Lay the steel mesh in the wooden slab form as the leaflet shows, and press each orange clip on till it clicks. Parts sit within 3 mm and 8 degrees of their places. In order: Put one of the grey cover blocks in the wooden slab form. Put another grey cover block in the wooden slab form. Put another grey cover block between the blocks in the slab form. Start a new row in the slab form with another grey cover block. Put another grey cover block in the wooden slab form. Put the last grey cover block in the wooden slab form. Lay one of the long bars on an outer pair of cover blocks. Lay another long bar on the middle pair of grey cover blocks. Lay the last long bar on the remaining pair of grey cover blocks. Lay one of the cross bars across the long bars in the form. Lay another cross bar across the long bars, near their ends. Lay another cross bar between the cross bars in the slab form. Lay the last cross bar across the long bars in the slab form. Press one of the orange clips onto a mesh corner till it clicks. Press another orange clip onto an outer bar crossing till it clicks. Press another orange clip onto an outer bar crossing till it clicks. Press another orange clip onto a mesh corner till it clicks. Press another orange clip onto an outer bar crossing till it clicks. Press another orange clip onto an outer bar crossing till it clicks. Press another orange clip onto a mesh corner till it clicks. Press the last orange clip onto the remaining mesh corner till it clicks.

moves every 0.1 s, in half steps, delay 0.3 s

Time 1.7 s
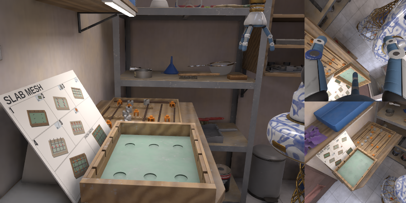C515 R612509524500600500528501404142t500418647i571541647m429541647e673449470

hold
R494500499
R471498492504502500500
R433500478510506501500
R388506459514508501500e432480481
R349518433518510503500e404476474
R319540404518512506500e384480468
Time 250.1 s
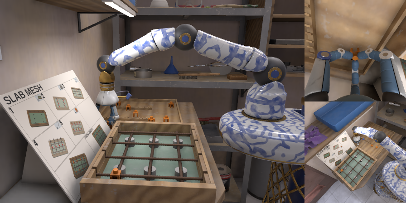C515 R454588491499600502477501403011t500486633i512507633m488506633e531499478

Rt500514488i481489481m519489481
Rt500519484i475486473m525486473
Rt500518485i476486475m524487475
Rt500518486
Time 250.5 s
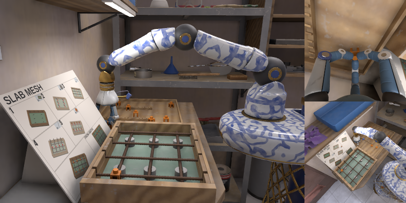C515 R454588491499600502477501403008t500487632i510506632m490506632e531499478

R500496500
R500480500
R502458499
R507426496
R517408490
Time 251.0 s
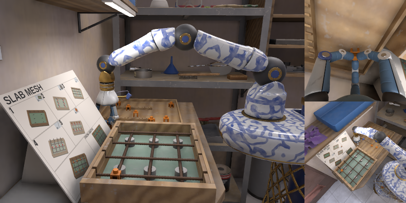C515 R454588491499600502477501403008t500487632i510506632m490506632e531498478

R543416471499504498500
R570440450499508498500
R595468433499512498500
R608488424500514500500
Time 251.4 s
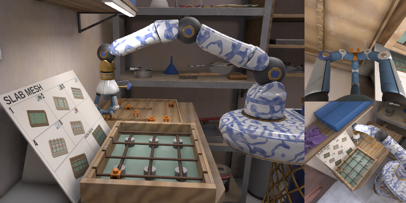C515 R457572490499600502477501403008t500487632i510506632m490506632e537486477

R618498421499514498500e580418451
R618500421501516497500e578432455
R620500420501516497500e579440464
R615500420499516498500e577450472
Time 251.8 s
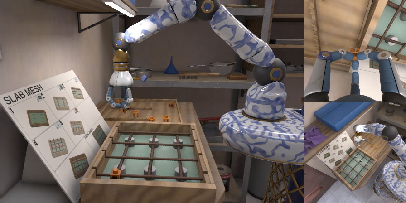C515 R476567476498600501469500405008t500487632i510506632m490506632e553466468

R608500408499516498500
R592500397501516497500
R571500382500516496500
R553500372498516497500
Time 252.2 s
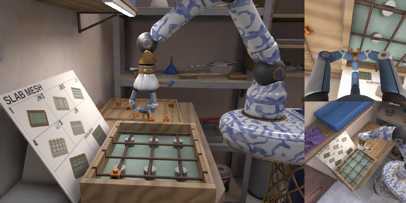C515 R500567459497600500458499409008t500487632i510506632m490506632e569455461

R540502366499516498500
R535504366499514498500
R531514375499510498500
R527526392498506501500
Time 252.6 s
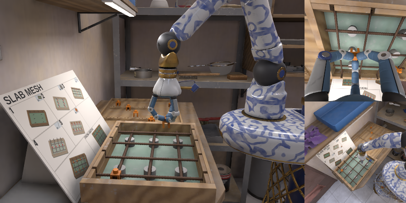C515 R514567434498600500448499414008t500487632i510506632m490506632e576454453

R517538428498504501500
R509542464
R503528489
R501510497
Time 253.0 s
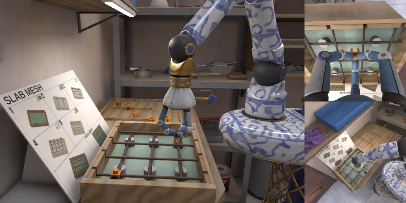C515 R520570410498600501443499418008t500487632i510506632m490506632e575458443

hold
hold
R497512502
R497524502
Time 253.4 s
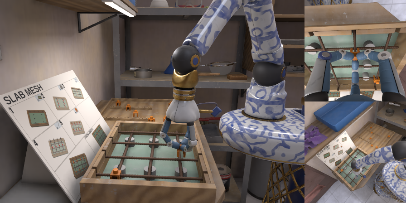C515 R521575407498600500442499418008t500487632i510506632m490506632e573459441

R497532502
R498530501
R500524500
R500520500
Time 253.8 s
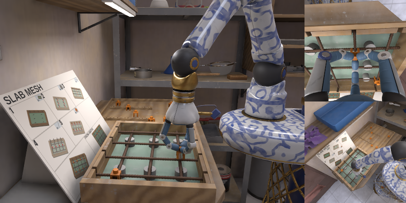C515 R520579408498600500442499418008t500487632i510506632m490506632e571461440

R498516501
R498520501499500498500
hold
R498516501
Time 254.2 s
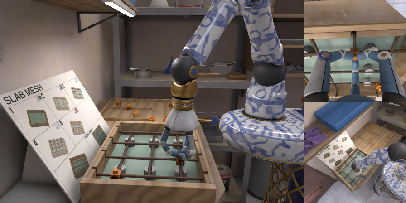C515 R520582408498600500442499418008t500487631i511506632m490506632e569462439

R498506501
R498498501e507500493
R498496501e507500493
Re503500498
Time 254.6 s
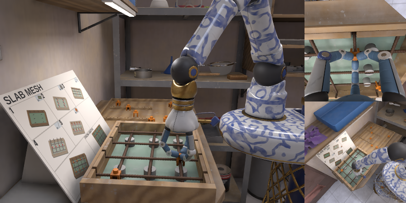C515 R520582408498600499442498418008t500487631i511506632m490506631e569462439

hold
hold
Rt500514489i481489482m519489482
R498498501t500505497i492496495m507496495
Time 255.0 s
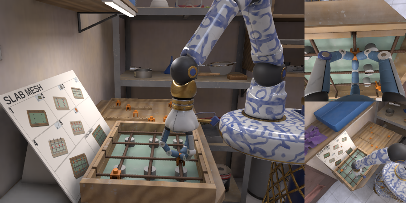C515 R520582408499600499442499418009t500487632i511506632m490506632e570462438

Rt500499500i500500501m500500501
R498500501i501501500m499501500
Rt500498500i502501500m498501500
R498498501t500498499i502501499m498501499
R500482507t500494500i505503500m494504500
R500466519t500491500i508505499m492505500
R499460552500502500500t500494501i507505500
R497464586502504499500i504503500
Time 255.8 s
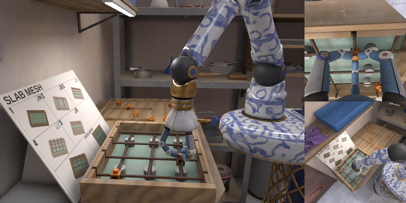C515 R520582408499600499442499418014t500484632i514507632m488507632e571462439

R496476613502510499500
R497488626502514499500
R496496631500516500500
R496498631502516499500
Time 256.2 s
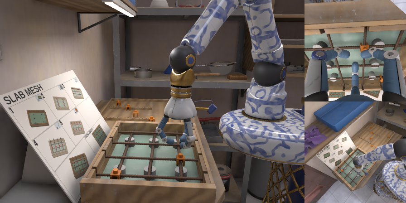C515 R520574421499600500441499420029t500477633i520512632m481511632e575456449

R496500631502516499500
R495500630502516499500
R495500630502516499500
R496500631503516501500
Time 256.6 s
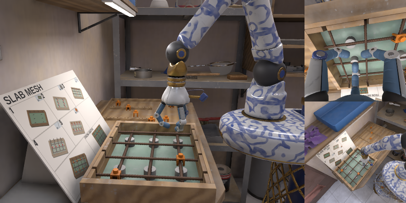C515 R519573448499600500432499427030t500477633i520512632m481511632e576452459

R496500631503516501500
R496500631502516499500
R496504631502516499500
R496510627503516501500e470514535
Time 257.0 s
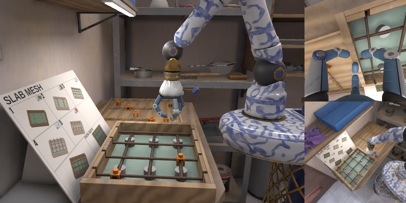C515 R518573475499600500424499435030t500477633i520512632m481511632e574452468

R497522614503512501500
R495534592501506502500
R497542560
R498542532
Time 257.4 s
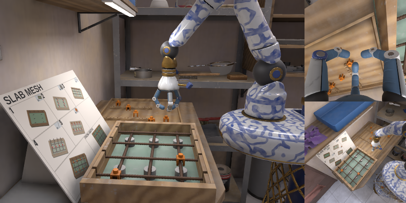C515 R518575502499600501417500444030t500477633i520512632m481511632e568455477

R499526510
hold
hold
hold
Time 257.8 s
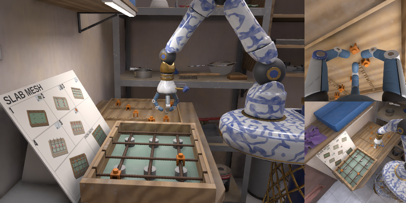C515 R518583513499600501416500445030t500477633i520512632m481511632e562459482

R499510498t500503500i498499500m502499500
R501518497502502499500t500506500i496498500m504498500
R502524499
R502522499t500504500i496498500m504498500
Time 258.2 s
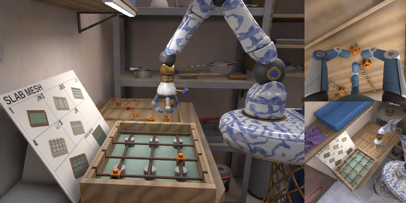C515 R517583513499600501416500445030t500477633i520512632m481511632e562460482

Rt500503500i496498500m504498500
R500504500t500503500i496498500m504498500
Rt500504500i496497500m504497500
R500500500t500504500i496497500m504497500
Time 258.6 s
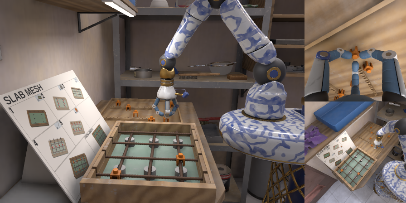C515 R518588513500600502416501446020t500483633i516510632m485509632e559462483

Rt500504500i496497500m504497500
Rt500500499i499500500m501500500
Rt500507494i490494492m510494492
Rt500514488i481489482m519489482
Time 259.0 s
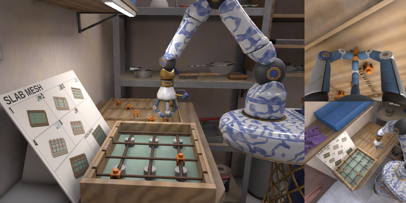C515 R518588513499600502416500446010t500487633i512507633m489507633e559462483

Rt500519484i476486474m524486474
Rt500518485i477486476m523487476
R500496500t500518486
R499482498
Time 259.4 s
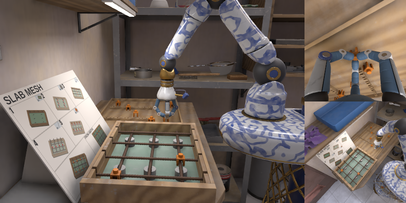C515 R518588513499600502416501446008t500488631i511506632m490506632e559462483

R499464494
R494440483
R488426470
R479430447
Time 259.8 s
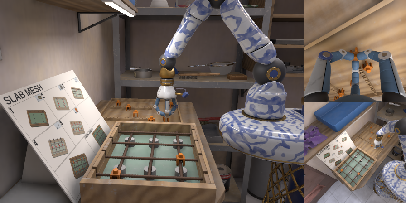C515 R517583512499600502416500446008t500488632i511507632m490506632e561460482

R471446426
R462466404499502498500
R457482388499504498500
R454494378500506500500
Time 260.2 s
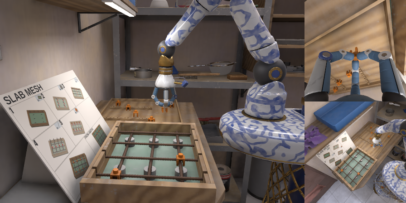C515 R513571502499600502416500446008t500488632i511507632m490506632e569454475

R453500377e483514445
R454500376498504501500
R455500377498504501500
R454500378498504501500
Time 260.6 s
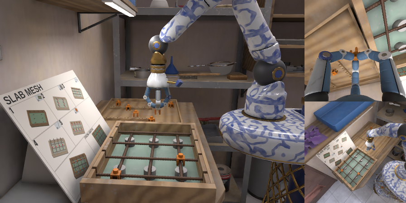C515 R504569478499600502414500449008t500488632i511507632m490506632e567456465

R453500377498504501500
R453500377498504501500
R455500377498504501500
R455502380498504501500
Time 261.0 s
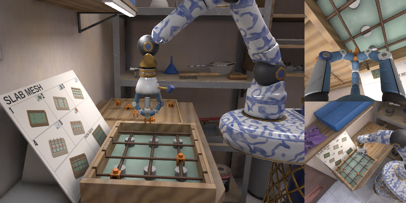C515 R494569452499600502412500452008t500488632i511507632m490506632e562461454

R455504380498504501500
R457512388498504501500
R462520404
R474528434e477550462
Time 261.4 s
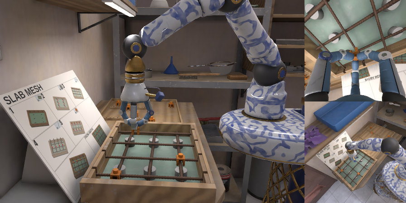C515 R484569426499600502411500455008t500488632i511507632m490506632e556471443

R483532461
R493522485
R498508497
hold
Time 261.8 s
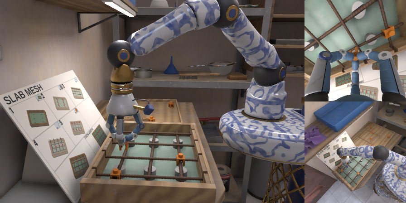C515 R479574411499600502410500455008t500488632i511507632m490506632e550481435

hold
R498512501498504501500
R500524500498506501500
R500530500m523485476
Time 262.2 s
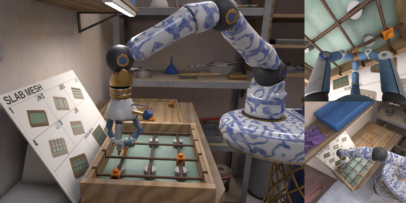C515 R478575411499600501411499455008t500488632i511507632m490506632e550482435

R500526500
R501524502
R501520502
R500516500
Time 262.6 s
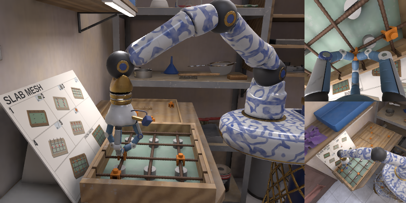C515 R478581410498600501409499458008t500488632i511506632m490506632e549484434

R500518500
R500518500
hold
R499506498
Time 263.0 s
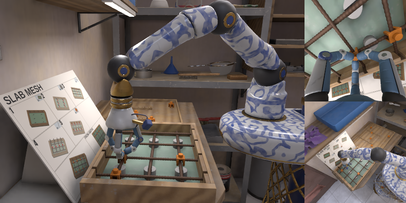C515 R478582411498600500409498458008t500488631i511506631m490506631e549484434

R499496498
hold
R500496500
hold
hold
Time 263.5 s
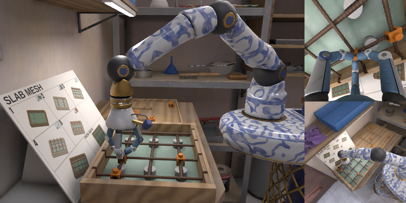C515 R478582411498600501409499458008t500488632i511506632m490506632e549484434

Rt500510493i487492489m513492489
R499498498t500500499i499500500m501500500
Rt500499500i501500500m499500500
Rt500498500i502501500m499501500
Rt500498500i502501500m498501500
R501498502t500498500i502502500m498502500
R503482505t500491500i507504500m492505500
R504466514t500492500
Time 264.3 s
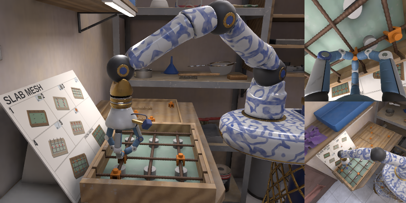C515 R478582410498600501409499458013t500485632i513507632m488507632e549484434

R509464541t500494500
R516476572
R522488604500502500500
R528494622
